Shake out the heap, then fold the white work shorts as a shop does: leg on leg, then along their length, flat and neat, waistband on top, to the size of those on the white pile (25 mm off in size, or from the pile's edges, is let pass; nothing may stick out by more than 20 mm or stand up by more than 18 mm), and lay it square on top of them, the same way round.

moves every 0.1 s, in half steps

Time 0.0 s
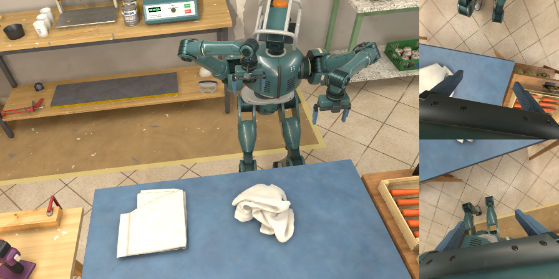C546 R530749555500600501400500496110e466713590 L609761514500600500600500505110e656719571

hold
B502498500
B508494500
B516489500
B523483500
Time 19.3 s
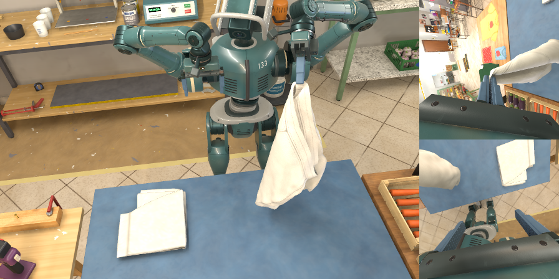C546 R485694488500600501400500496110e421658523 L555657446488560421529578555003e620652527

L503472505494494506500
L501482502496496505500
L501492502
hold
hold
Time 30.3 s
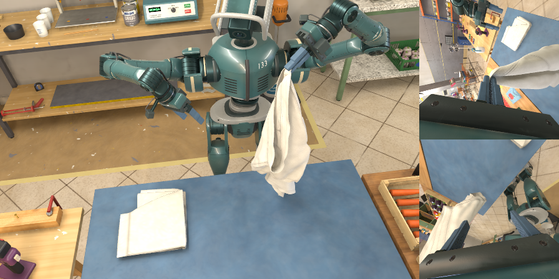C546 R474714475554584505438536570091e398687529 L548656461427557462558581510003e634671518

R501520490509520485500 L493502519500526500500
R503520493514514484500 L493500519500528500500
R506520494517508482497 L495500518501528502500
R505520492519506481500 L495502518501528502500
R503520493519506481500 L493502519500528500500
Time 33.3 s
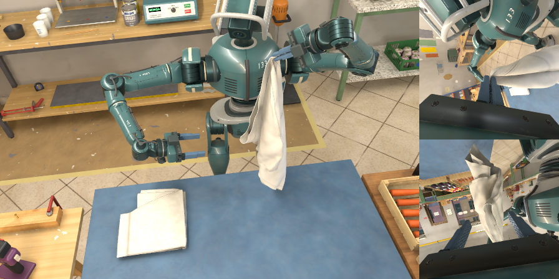C546 R480738469596518521479500598082e396706522 L542658483431557544538581455003e619678498

hold
hold
hold
hold
hold
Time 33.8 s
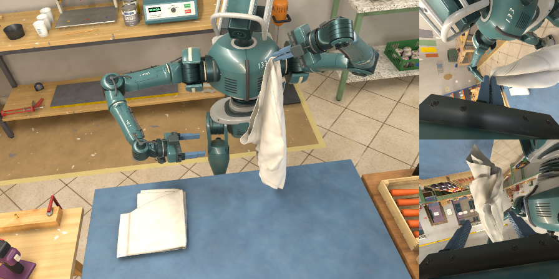C546 R480738468596518521479500598082e396706522 L542658483431557544538581455003e619678498

hold
hold
hold
hold
hold
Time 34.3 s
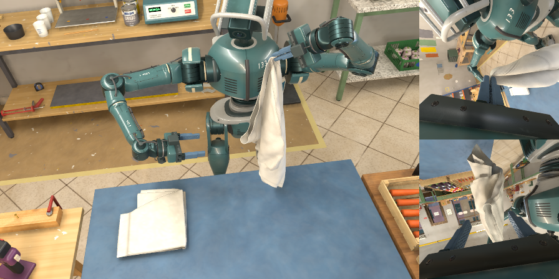C546 R480738468596518521479500598082e396706522 L542658483431557544538581455003e619678498

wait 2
R506500501503500501500
R510500501508502502500e501508497
R520498501514504503500e501508497
R527498502520504506500e503504491
R535498503524504508500
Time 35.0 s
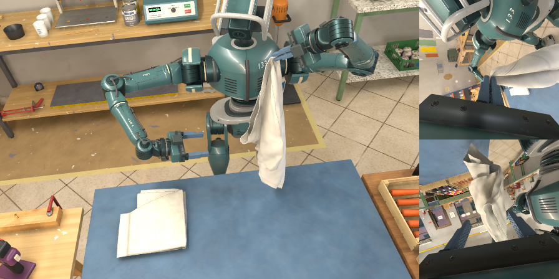C546 R484737469596518521481489598082e397707521 L542658483431557544538581455003e619678498

R538500504525506510500
R540500503525506510500
R541498505526506507500
R542500506526506507500
R544500505527506509500
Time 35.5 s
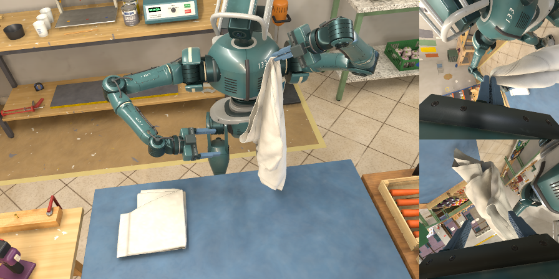C546 R495737470596521521488464593082e399705517 L542658483431557544538581455003e619678498

R545500507527506509500e513480480
R545500507527506509500
R546500506525506510500
R548500508522506508500
R549502509514504503500
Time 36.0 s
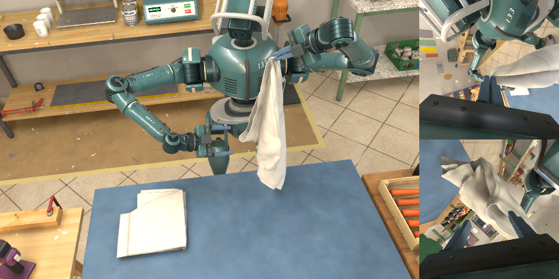C546 R508737472595524521496442582082e404701510 L542658483431557544538581455003e619678498

R549506509506502501500
R551510510
R553514511e528500466
R551516513e527498468
R545514511e525504472
